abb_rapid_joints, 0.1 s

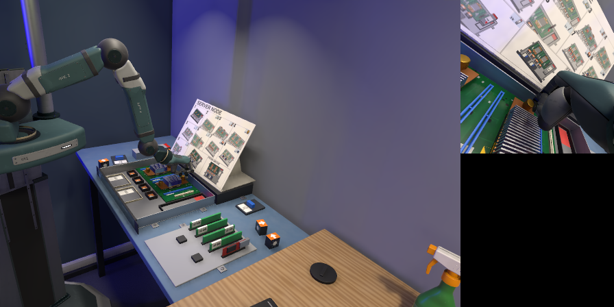R joints -59 57 111 -40 0, 346 506 891, 13 23 -96, 50 83 26, 0, tips 21 44 80, 17 51 125, 6 44 75. Torso joints 766. Base. Camera 1090 -450 1548, -45 80 -40, 85 52 9
MoveAbsJ [-59.0,57.3,110.6,-40.2,0.1], vmax, fine, tool0;
g_MoveTo 0.0;
Set_thumb [20.8,44.3,80.2];
Set_index [16.7,50.8,125.4];
Set_middle [6.1,43.9,74.6];
Set_torso [765.5];
Set_base [0.0,0.0,0.0];

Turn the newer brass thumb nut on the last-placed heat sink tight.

MoveAbsJ [-58.5,56.4,112.1,-40.8,0.1], vmax, fine, tool0;
Set_thumb [21.4,44.7,80.1];
Set_index [17.4,47.5,124.1];
Set_middle [6.0,43.7,74.7];
